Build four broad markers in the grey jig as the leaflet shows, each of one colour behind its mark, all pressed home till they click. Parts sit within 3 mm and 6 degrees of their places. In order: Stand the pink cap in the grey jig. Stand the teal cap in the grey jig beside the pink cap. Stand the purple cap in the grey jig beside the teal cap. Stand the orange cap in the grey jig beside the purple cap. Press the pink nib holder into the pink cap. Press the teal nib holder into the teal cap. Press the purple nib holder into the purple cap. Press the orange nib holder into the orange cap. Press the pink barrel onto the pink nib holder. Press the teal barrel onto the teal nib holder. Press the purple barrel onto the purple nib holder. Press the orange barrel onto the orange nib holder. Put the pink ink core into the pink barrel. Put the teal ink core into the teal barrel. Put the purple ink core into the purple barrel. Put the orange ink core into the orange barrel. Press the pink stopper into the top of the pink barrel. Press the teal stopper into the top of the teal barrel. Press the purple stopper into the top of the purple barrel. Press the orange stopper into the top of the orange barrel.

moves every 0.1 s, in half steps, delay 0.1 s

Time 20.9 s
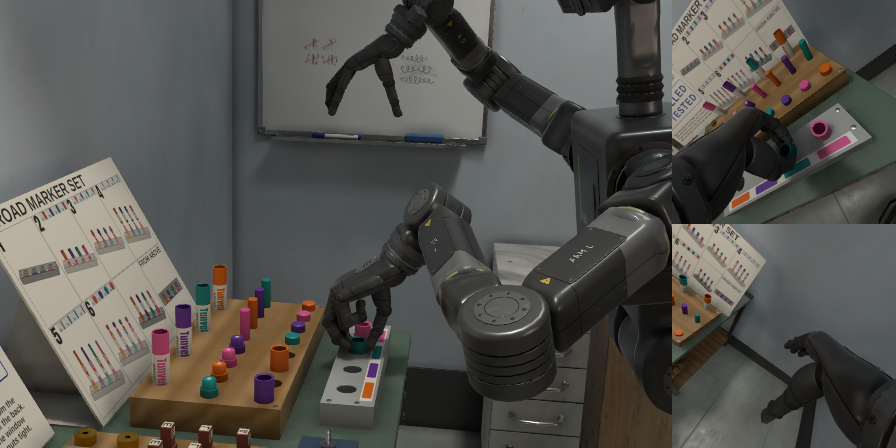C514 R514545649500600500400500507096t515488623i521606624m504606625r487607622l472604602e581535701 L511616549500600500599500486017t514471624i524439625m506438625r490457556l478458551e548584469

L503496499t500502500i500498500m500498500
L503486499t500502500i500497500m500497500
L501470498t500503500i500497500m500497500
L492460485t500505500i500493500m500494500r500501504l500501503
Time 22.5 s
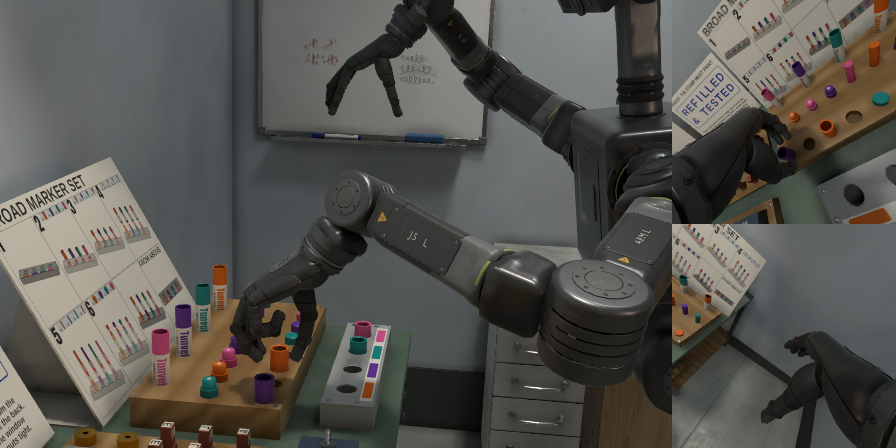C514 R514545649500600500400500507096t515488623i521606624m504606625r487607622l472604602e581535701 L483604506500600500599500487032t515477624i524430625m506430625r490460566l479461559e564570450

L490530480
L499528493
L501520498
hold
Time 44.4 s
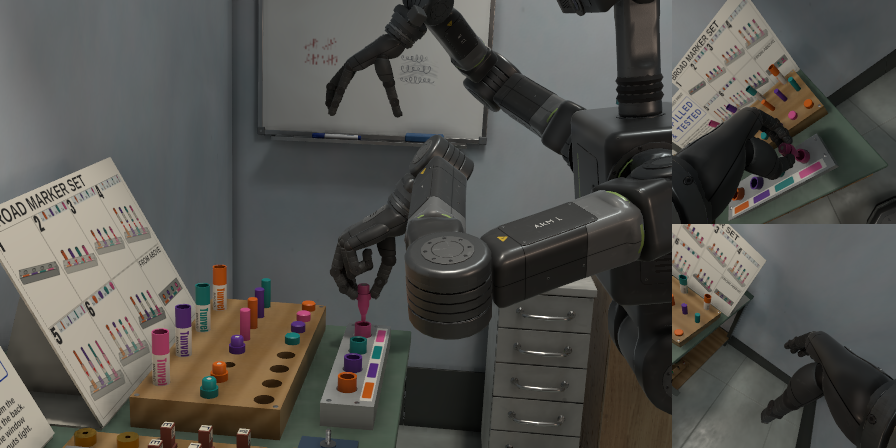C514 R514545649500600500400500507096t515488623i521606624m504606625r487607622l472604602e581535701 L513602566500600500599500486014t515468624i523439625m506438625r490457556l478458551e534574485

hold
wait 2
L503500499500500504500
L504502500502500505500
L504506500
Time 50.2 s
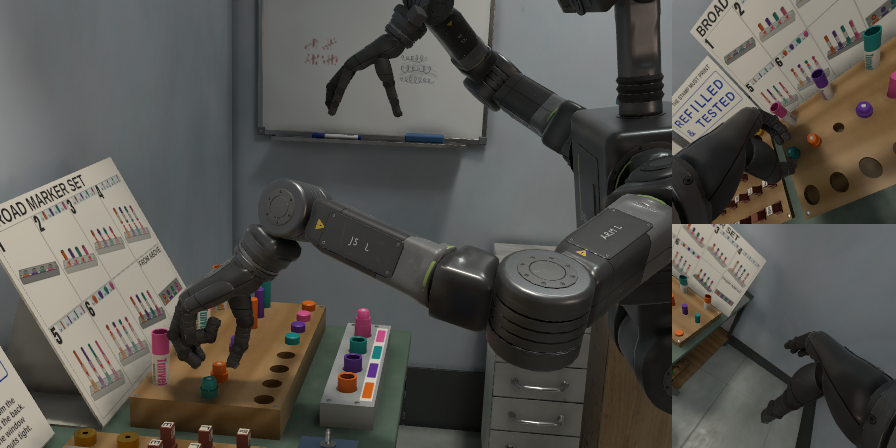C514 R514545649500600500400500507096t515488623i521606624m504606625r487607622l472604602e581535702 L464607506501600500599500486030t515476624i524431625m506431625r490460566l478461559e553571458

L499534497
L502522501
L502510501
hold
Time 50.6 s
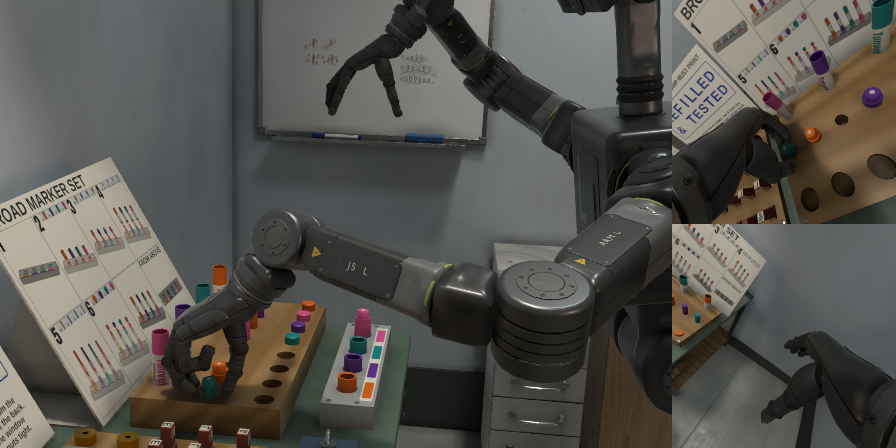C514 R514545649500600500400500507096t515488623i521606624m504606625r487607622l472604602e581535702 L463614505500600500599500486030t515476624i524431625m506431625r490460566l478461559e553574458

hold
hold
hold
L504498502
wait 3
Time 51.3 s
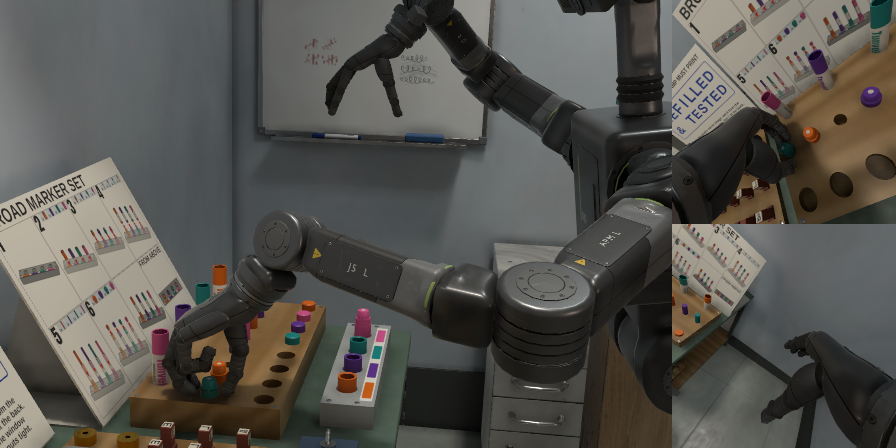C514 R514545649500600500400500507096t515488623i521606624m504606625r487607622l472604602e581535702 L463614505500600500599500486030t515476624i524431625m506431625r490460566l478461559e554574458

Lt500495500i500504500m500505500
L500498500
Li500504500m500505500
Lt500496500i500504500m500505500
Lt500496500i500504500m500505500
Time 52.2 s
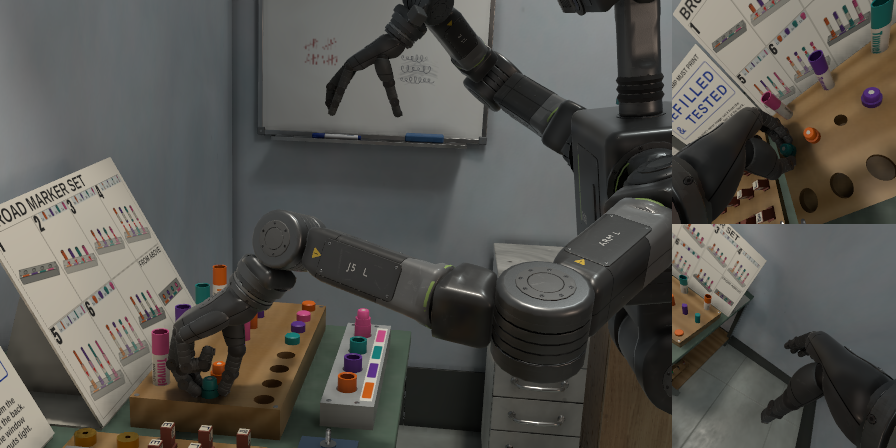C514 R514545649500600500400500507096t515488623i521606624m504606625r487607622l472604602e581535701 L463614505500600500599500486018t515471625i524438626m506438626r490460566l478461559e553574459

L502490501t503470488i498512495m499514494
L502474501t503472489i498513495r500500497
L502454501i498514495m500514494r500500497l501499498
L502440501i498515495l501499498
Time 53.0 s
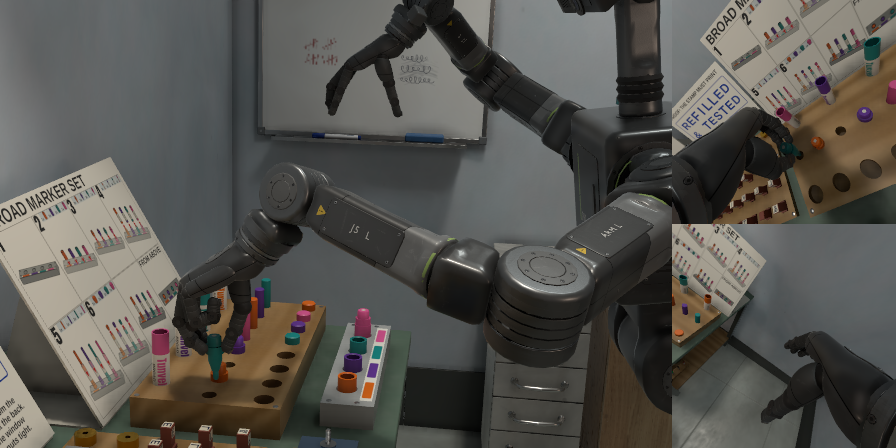C514 R514545649500600500400500507096t515488623i521606624m504606625r487607622l472604602e581535702 L466600508500600500599500486014t515468624i525438625m506440625r491460559l479460554e552570459

L578478569
L584488576
L585496579r499499499l500499499
L584500581
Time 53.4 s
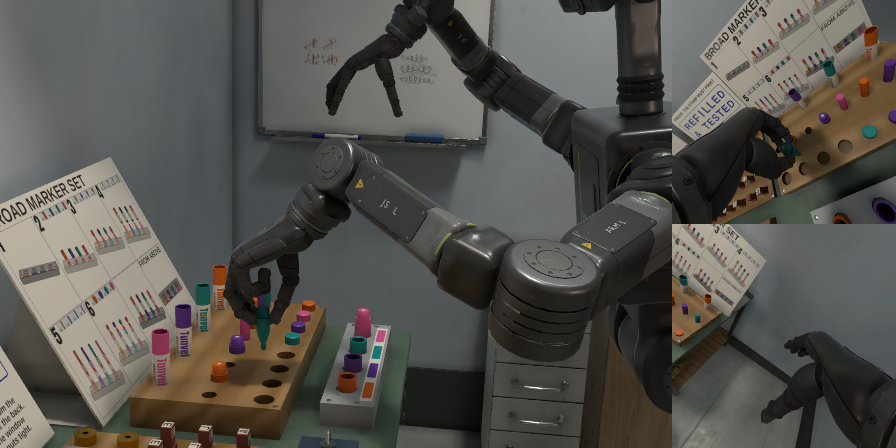C514 R514545649500600500400500507096t515488623i521606624m504606625r487607622l472604602e581535702 L481596521499600500599501487014t515468624i525438625m506440625r491459558l479459552e553568457

L585504579
L586506580r500499499
L582510576e470506532
L573512567
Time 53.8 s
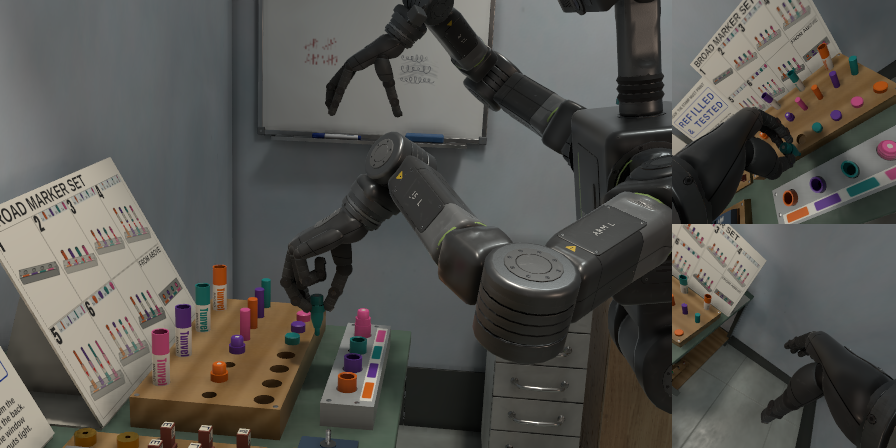C514 R514545649500600500400500507096t515488623i521606624m504606625r487607622l472604602e581535702 L498597538499600500599501487014t515468624i525438625m506440625r490458557l478458551e550570461

L560512556
L548514544
L533514529
L519514516
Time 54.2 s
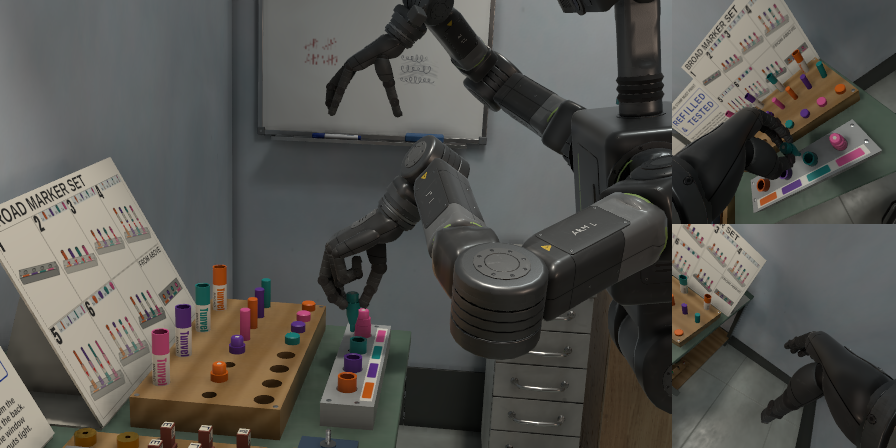C514 R514545649500600500400500507096t515488623i521606624m504606625r487607622l472604602e581535701 L509600548499600500599501487014t515468624i525438625m506440625r490458556l478458551e544572468

L509510504
hold
L503500499
hold
hold
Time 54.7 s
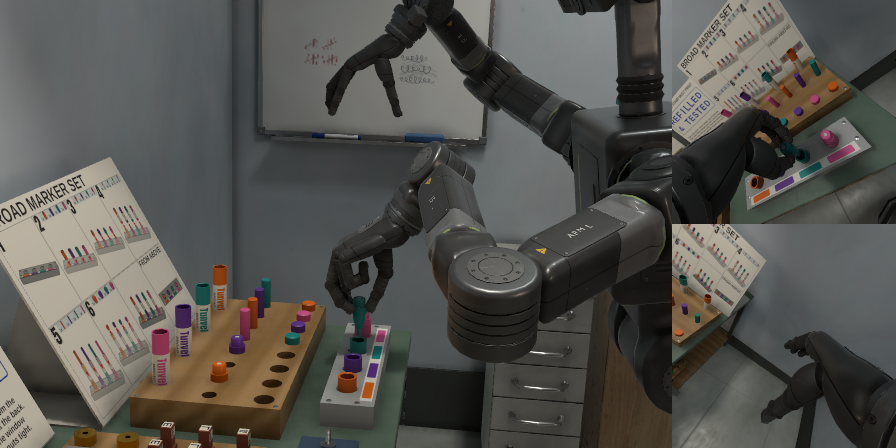C514 R514545649500600500400500507096t515488623i521606624m504606625r487607622l472604602e581535701 L511602550500600500599500486014t515468624i525438625m506440625r490458556l478458551e543573469

L501498498
L502498496501500503500
L503500493504500506500
L505504494
L502508496501500503500
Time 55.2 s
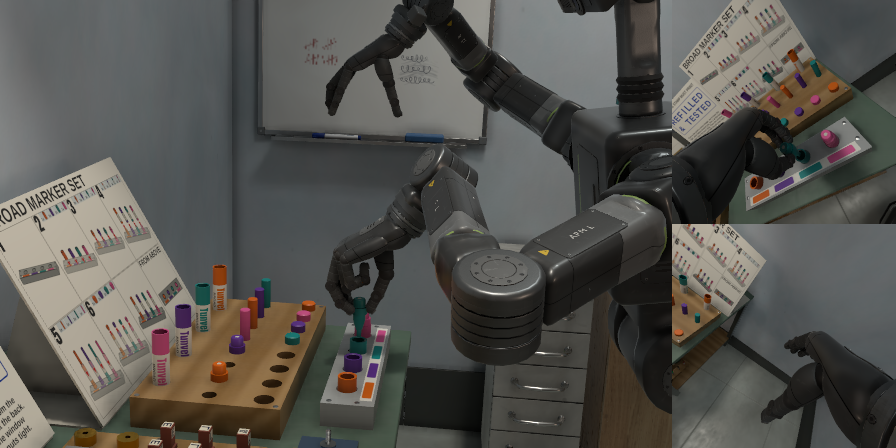C514 R514545649500600500400500507096t515488623i521606624m504606625r487607622l472604602e581535701 L511602549498600501599503486014t515468624i525438625m506440625r490458556l478458551e544574468

L500510500
L500510500
L503508499t502474490i496515494m500513494r500499499
L503508499
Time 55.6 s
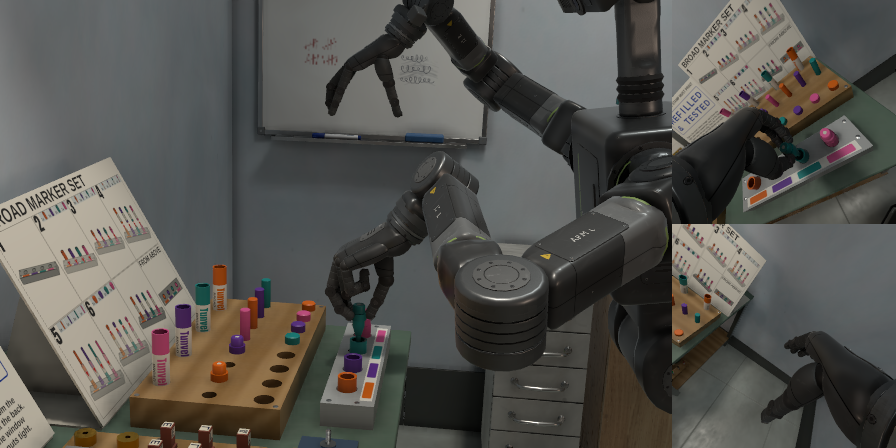C514 R514545649500600500400500507096t515488623i521606624m504606625r487607622l472604602e581535701 L511605549497600501599503486014t515468624i525438625m506440625r490458556l478458551e545575468

L503508499
L501508498
L501508498
L501510498
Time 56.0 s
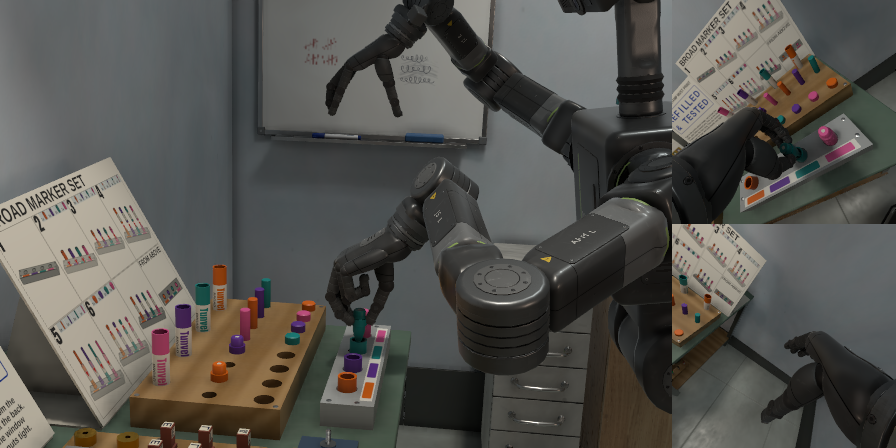C514 R514545649500600500400500507096t515488623i521606624m504606625r487607622l472604602e581535701 L511607549497600501599503486014t515468624i523438625m506440625r490457556l478458551e546576467

L503512499
L503514499
L503514499
L501514498
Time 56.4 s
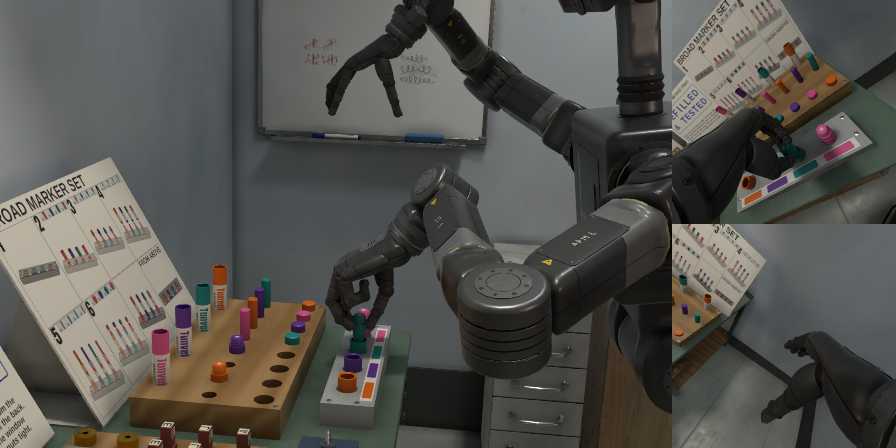C514 R514545649500600500400500507096t515488623i521606624m504606625r487607622l472604602e581535701 L511609549497600501599503486014t515468624i523438625m506440625r490457556l478458551e546577467

L504514497
L504518497500500500500
L504520497
L502524496t501473489
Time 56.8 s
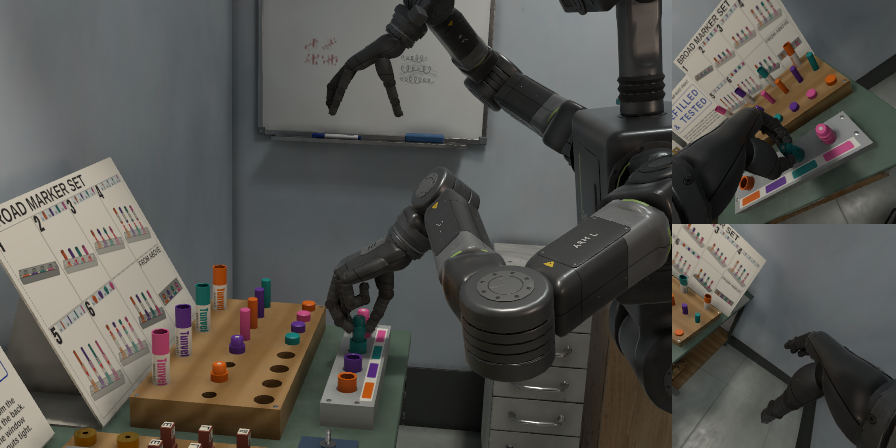C514 R514545649500600500400500507096t515488623i521606624m504606625r487607622l472604602e581535701 L511610549496600502599504486014t515468624i523438625m506440625r490457556l478458551e547578467

L501522498
L503522499
L503520499
L504522497
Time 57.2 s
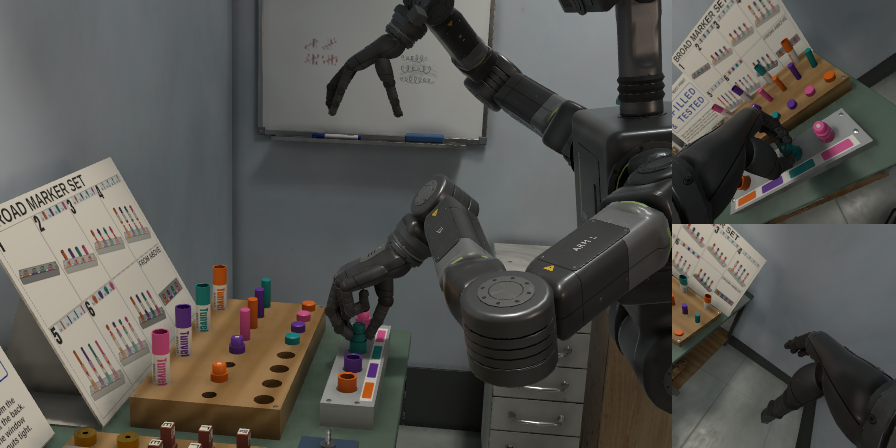C514 R514545649500600500400500507096t515488623i521606624m504606625r487607622l472604602e581535701 L511612549496600502599504486014t514468624i523439625m506440625r490457556l478458551e547579467

L502522496
L504526497t504472489i499513496m499513494e504504497
L501498498499500497500e499500502
L501498498499500497500e499502502
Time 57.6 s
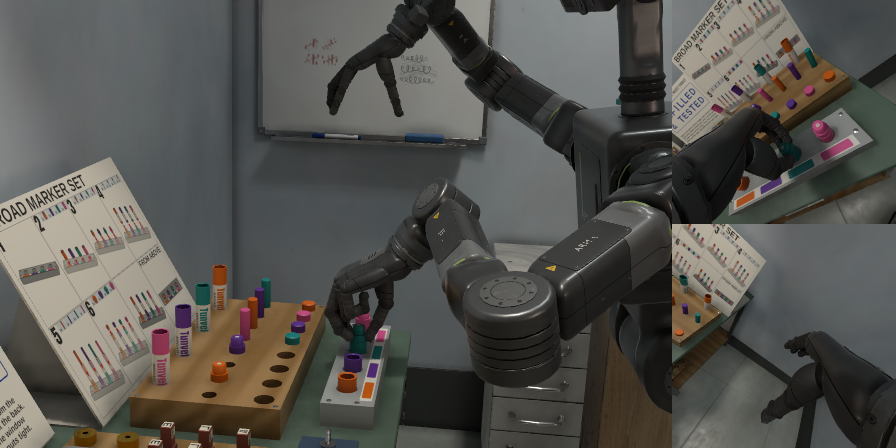C514 R514545649500600500400500507096t515488623i521606624m504606625r487607622l472604602e581535701 L511613549495600502599505486014t514468624i523439625m506440624r490457556l478458551e548579467

hold
hold
hold
hold
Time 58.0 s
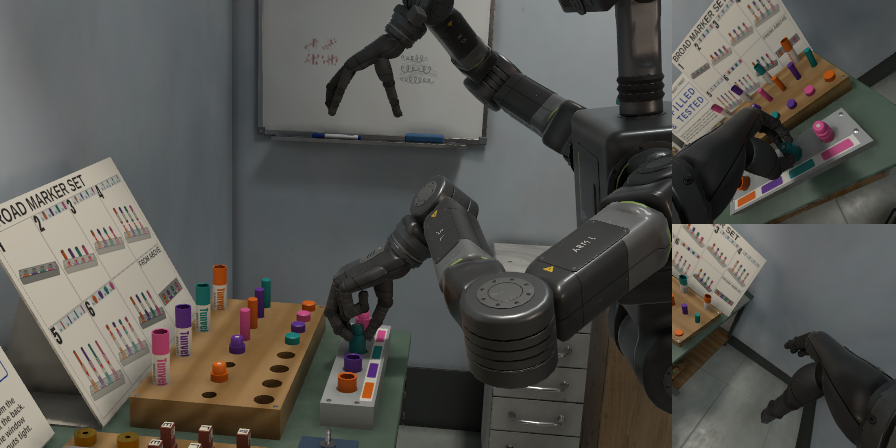C514 R514545649500600500400500507096t515488623i521606624m504606625r487607622l472604602e581535701 L511612549496600502599504486014t515468624i524438625m505440625r490457556l478458551e547579467

L504500497t501483494i498509497m500508496
Lt500497499i500502499m500502499
Lt500501500i500499500m500499500
L503496499t500501500i500499500m500499500
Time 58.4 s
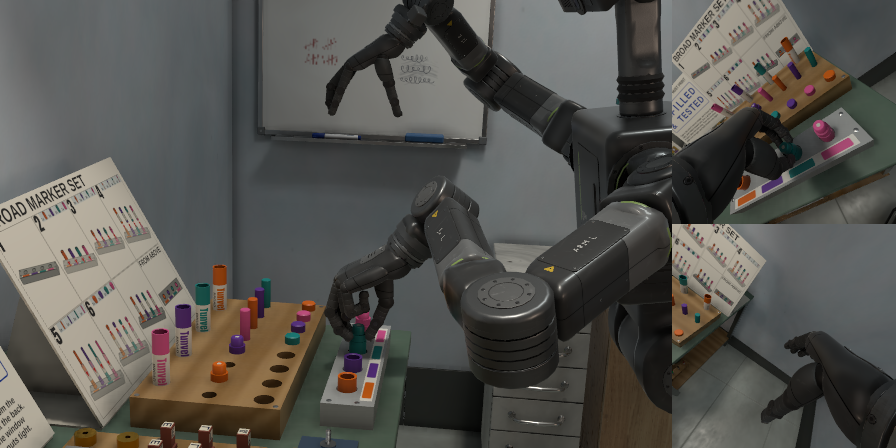C514 R514545649500600500400500507096t515488623i521606624m504606625r487607622l472604602e581535701 L511612549496600502599504486016t515469624i524437625m506439625r490457556l478458551e548579467

L503482499t500501500i500498500m500498500
L500466500t500502500i500498500m500498500
L492454498500498500500t500506500i500494500m500493500r500502502l500501501
L478450494i499495500r500501504l501503503
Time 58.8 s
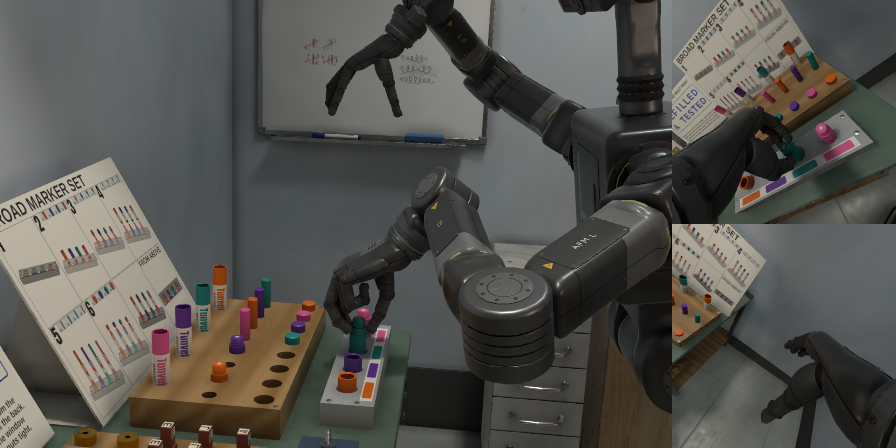C514 R514545649500600500400500507096t515488623i521606624m504606625r487607622l472604602e581535701 L511608549496600502599504486020t515471624i525435625m505436625r490457556l478458551e547578467

L449456487499500497500t500504500m501495500r500503505l500502505
L418466482r500501506l500501503
L399478480499500497500l500500502
L389486477r500500504l501500502e484484515
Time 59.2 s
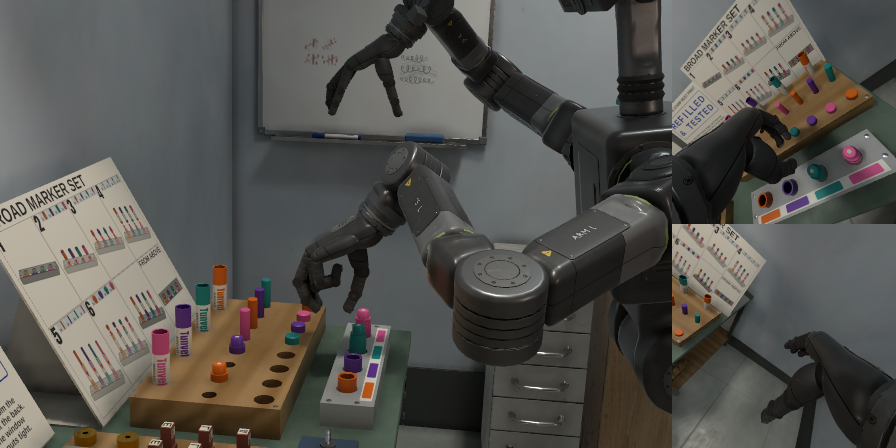C514 R514545649500600500400500507096t515488623i521606624m504606625r487607622l472604602e581535702 L498601546498600501599502487030t515476624i524430626m506430625r490460562l478461556e544574468

L387496476498500499500e483486518
L392510476498500499500r500500502e481496522
L409532482l500500502e485508524
L428550484500500500500r500500501
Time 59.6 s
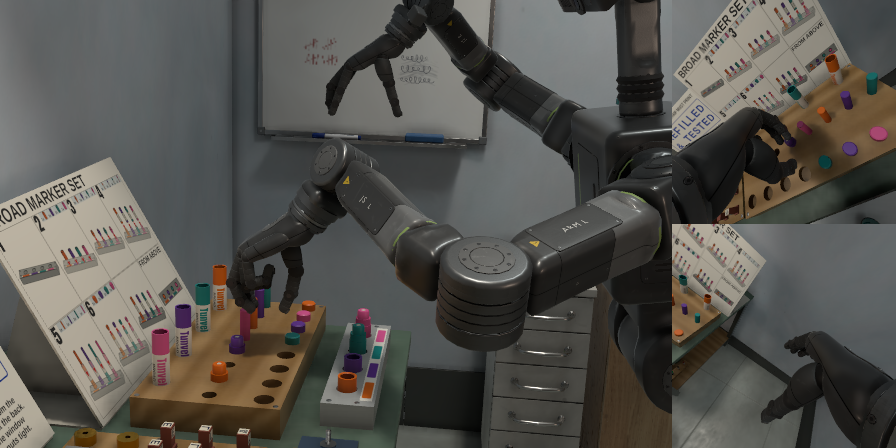C514 R514545649500600500400500508096t515488623i521606624m504606625r487607622l472604602e581535702 L476601542500600500599500487031t515476624i524430626m506430625r490460565l479461557e541571472

L459556490l500500502
L485552495
L498540499
L503526499
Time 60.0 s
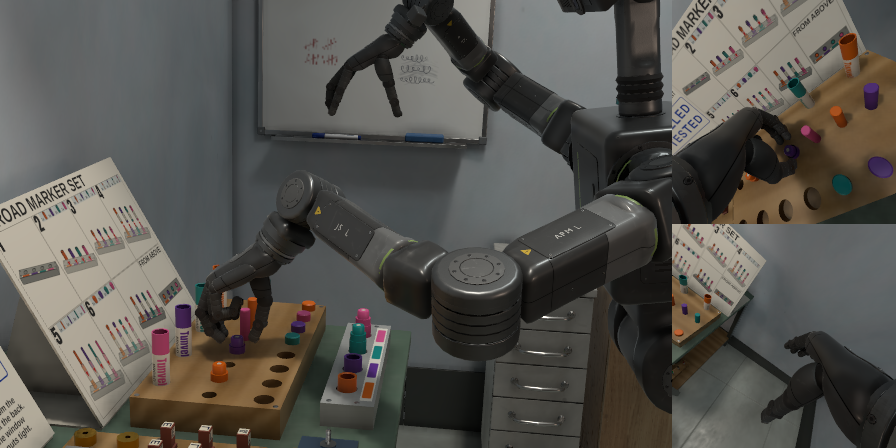C514 R514545649500600500400500507096t515488623i521606624m504606625r487607622l472604602e581535702 L468612541501600500599499487031t515476624i524430626m506430625r490460566l479461559e540575475

L503512499
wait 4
L501500498
Li500501500
hold
hold
Lt500496500i500505500m500505500
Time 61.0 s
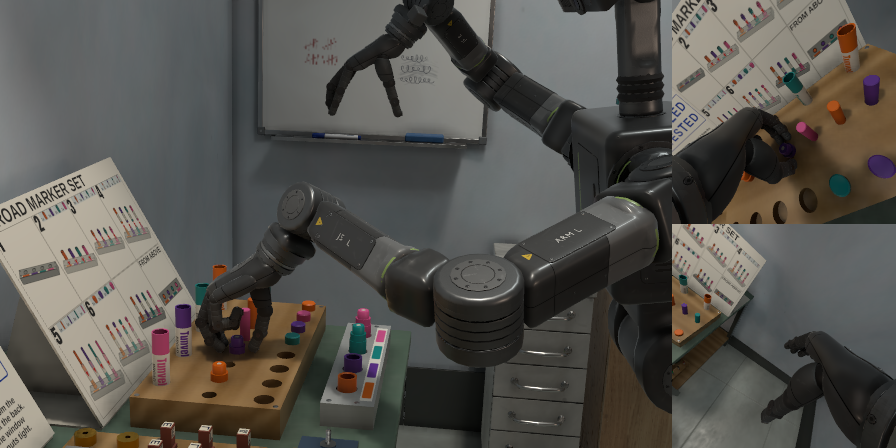C514 R514545649500600500400500507096t515488623i521606624m504606625r487607622l472604602e581535702 L468614541500600500599500487030t515476624i524431625m506430625r490460566l479461560e541577475

hold
Lt500496500i500506500m500505500
Lt500496500i500506500m500505500
Li500506500m500505500
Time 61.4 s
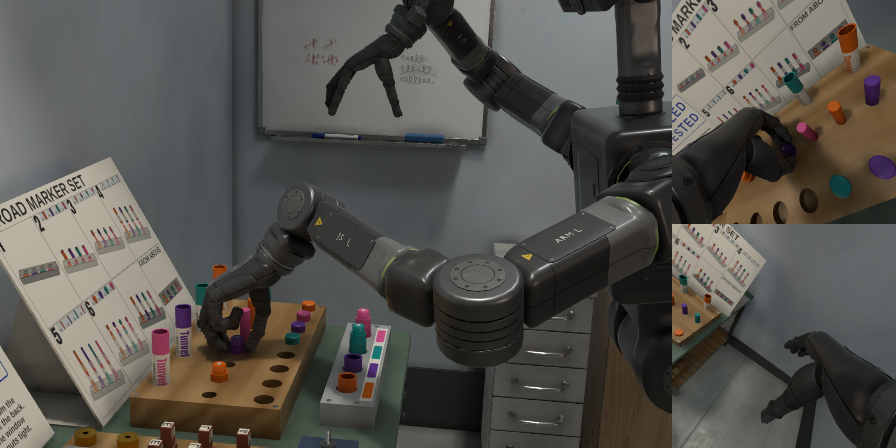C514 R514545649500600500400500507096t515488623i521606624m504606625r487607622l472604602e581535702 L468614541500600500599500487022t515472624i524435626m506435625r490460566l479461560e541577475

Lt500497500i500507499m500505500
Lt500501500i500505499m500500499
Lt501490497i499506498m500504498r500500499l500500499
Lt502479493i498510497m499509496r500500497l500500497
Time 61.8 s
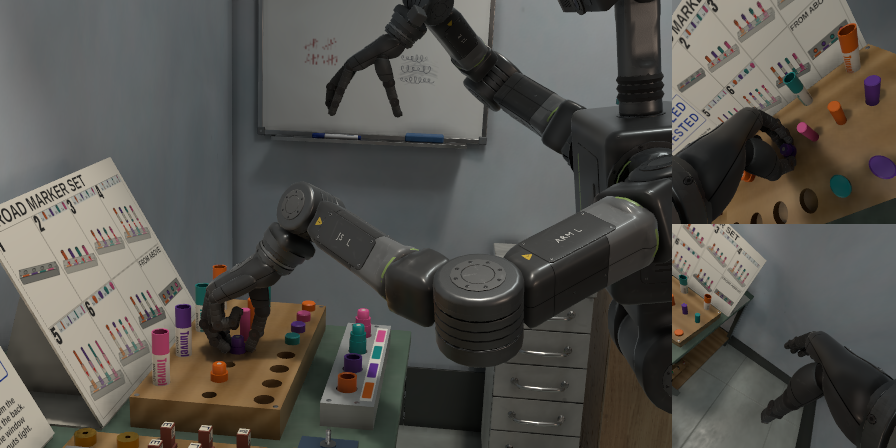C514 R514545649500600500400500507096t515488623i521606624m504606625r487607622l472604602e581535702 L468614541500600500599500487018t515472624i525439626m507438625r490460566l479461560e541577475

L503492499t503471489i497513495m499513494l501500497
L503478499i497514495r500500497
L503456499i497515494m500513494r500500497l501499498
L503440499l500500498
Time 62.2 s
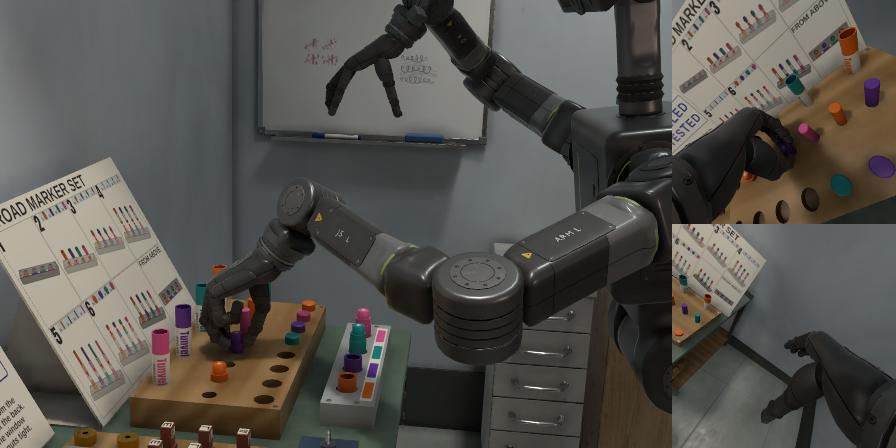C514 R513545649500600500400500507096t515488623i521606624m504606625r487607622l472604602e581535702 L468612540500600500599500487014t515468624i524439626m506439625r490460563l479461557e540576475

L510438498r500500497l500500498
L527446495r500500497l500500498
L553460490
L582472485r500499498l500499498e529486456
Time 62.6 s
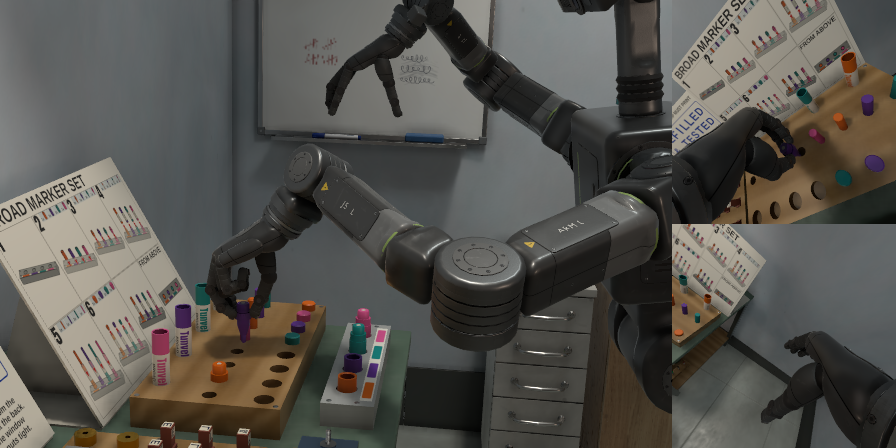C514 R514545649500600500400500507096t515488623i521606624m504606625r487607622l472604602e581535702 L471601540500600500599500487014t515469624i525440626m507439625r491460559l479460554e540572474

L601484481e538490447
L611492479e545494446
L609502480r499499499l500499499e545500450
L599504482e544498459
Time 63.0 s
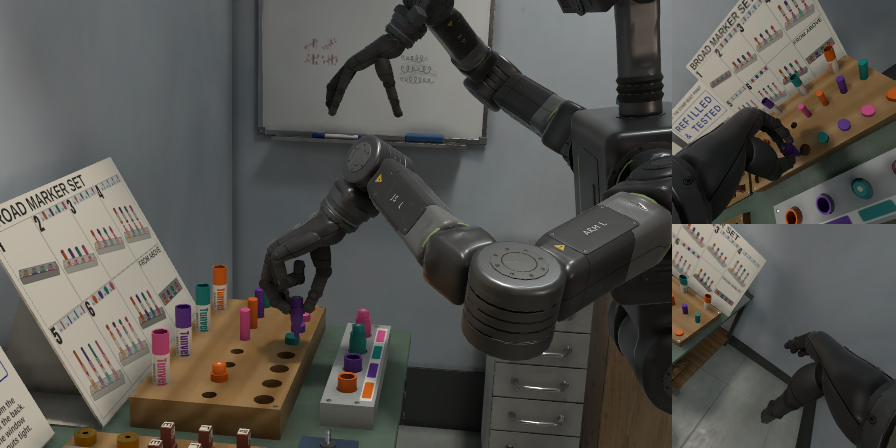C514 R514545649500600500400500507096t515488623i521606624m504606625r487607622l472604602e581535702 L491598536499600500599501487014t515469624i525440625m507439625r491459558l479459552e547570464

L584510486499502497500
L565512488r500499499l500499499
L544516492
L524516496
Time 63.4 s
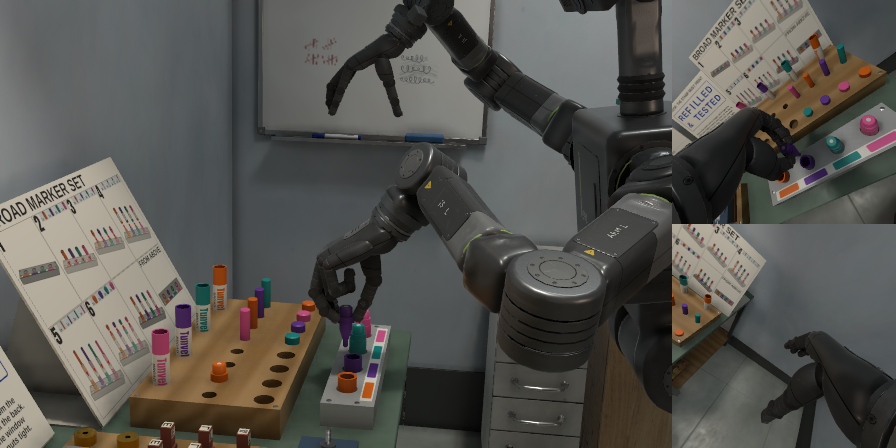C514 R514545649500600500400500507096t515488623i521606624m504606625r487607622l472604602e581535702 L507600533500600500599500486014t515469624i525440625m507439625r490458557l478458551e555570457

L510510498
hold
L502500501
hold
hold
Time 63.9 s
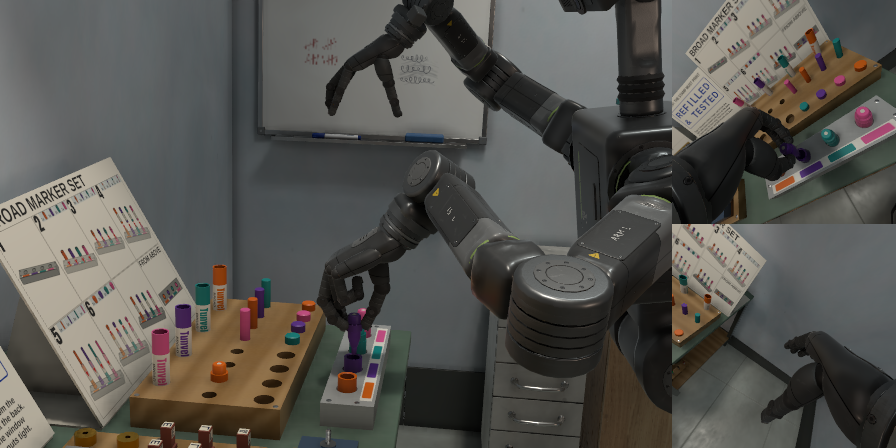C514 R513545649500600500400500507096t515488623i521606624m504606625r487607622l472604602e581535702 L509602533500600500599500486014t515469624i525440625m507439625r490458556l478458551e557571455

hold
L503498499503500504500
L504500497505500504500
L504504497505500504500
L501506498
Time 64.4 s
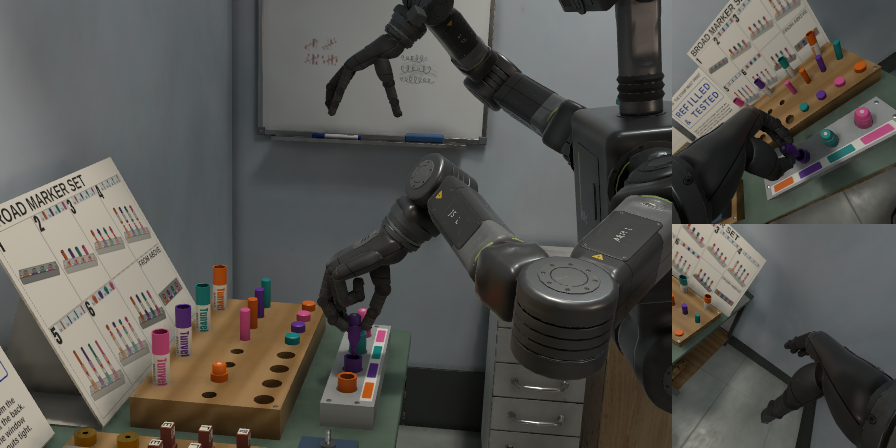C514 R514545649500600500400500507096t515488623i521606624m504606625r487607622l472604602e581535702 L509603533499600502599502486014t515469624i525440625m507439625r490458556l478458551e558571455

L501508498
L501510498
L503508499
L502508501
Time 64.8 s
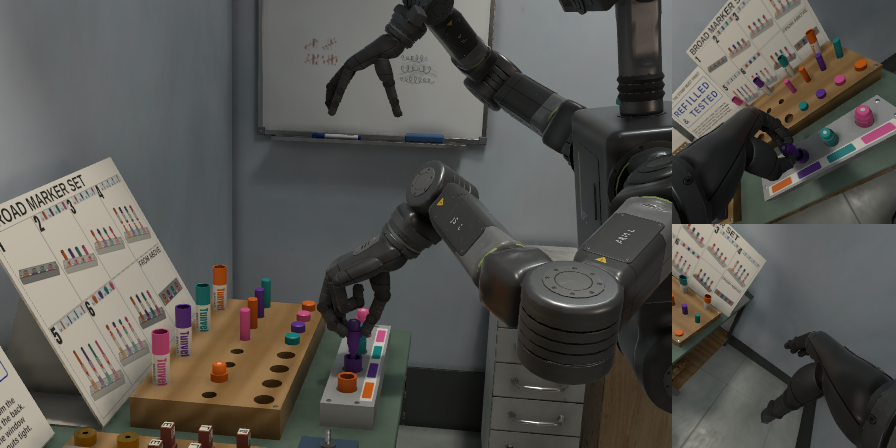C514 R514545649500600500400500507096t515488623i521606624m504606625r487607622l472604602e581535702 L509605533498600502599502486014t515469624i525440625m507439625r490458556l478458551e559572454

L502508501
L502510501
L503508499
L503510499
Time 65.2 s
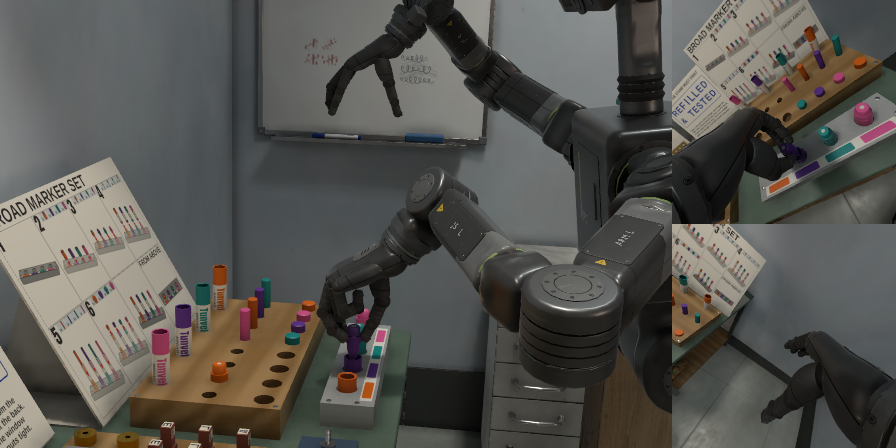C514 R514545649500600500400500507096t515488623i521606624m504606625r487607622l472604602e581535702 L509607533498600502599503486014t515469624i525440625m507439625r490458556l478458551e559573454

L503512499
L501514498
L501514498
L503514499
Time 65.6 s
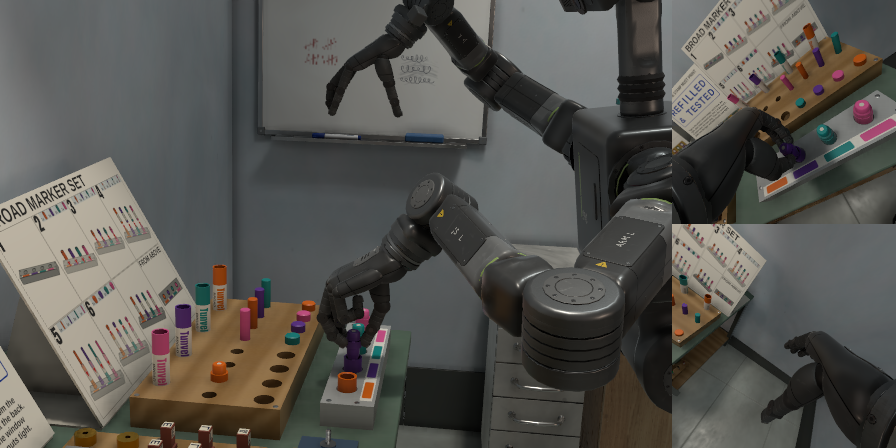C514 R514545649500600500400500507096t515488623i521606624m504606625r487607622l472604602e581535702 L508609533497600502599503486014t515469624i525440625m507439625r490458556l478458551e560574454

L503516499
L503520499
L501522498
L501524498
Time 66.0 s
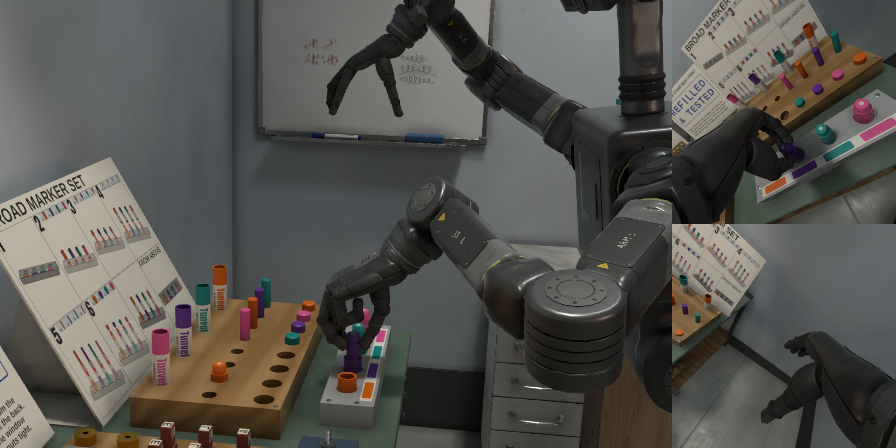C514 R514545649500600500400500507096t515488623i521606624m504606625r487607622l472604602e581535702 L509610533497600502599503486014t515469624i525440625m507439625r490458556l478458551e560574454

L501522498
L503522499
L503522499t504473489m499512495r500499499
L501522498
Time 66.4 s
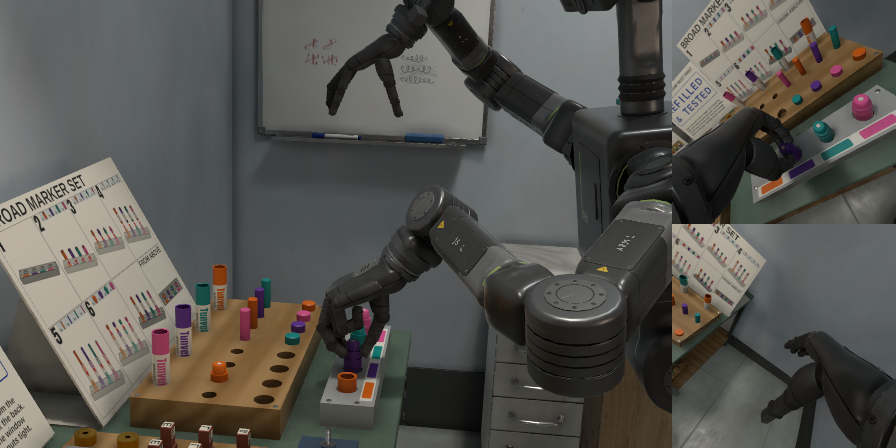C514 R514545649500600500400500507096t515488623i521606624m504606625r487607622l472604602e581535702 L508613533497600502599503486014t515469624i525440625m507439625r490458556l478458551e560575454

L504522497
L500500500500500500500t503474490m499513495
L501500498499500497500
hold
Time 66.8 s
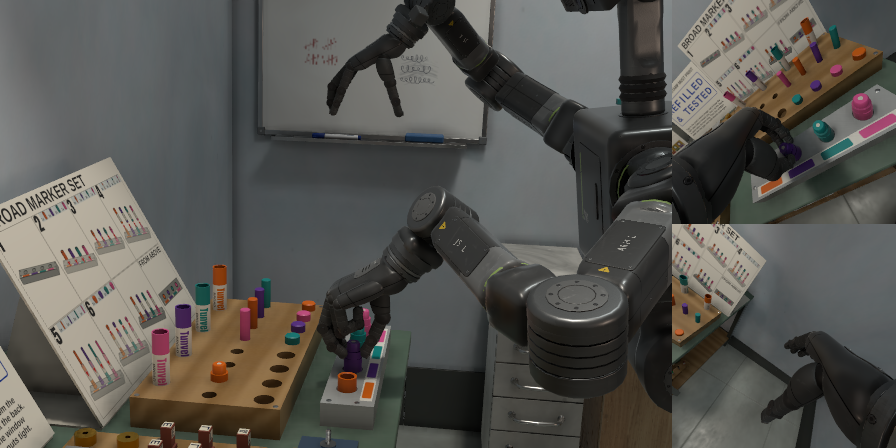C514 R514545649500600500400500507096t515488623i521606624m504606625r487607622l472604602e581535702 L508612533497600502599504486014t515469624i525440625m507439625r490457556l478458551e561576454

hold
hold
hold
L503500499t502478492i497512496m499511495
L503500499500498500500t501492498i499504499m499504499
